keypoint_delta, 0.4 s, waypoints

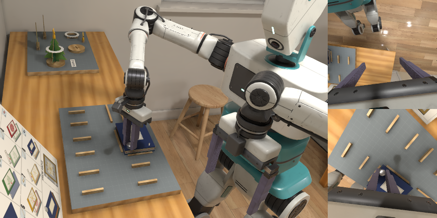R -28 730 861, 0 100 0, -75 0 66, 24. L 221 532 510, 0 100 0, 57 0 -82, 128. Base. Camera 792, 7 55 83, 99 -12 0

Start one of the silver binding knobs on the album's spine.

R500502500465500493535500507 L500500500
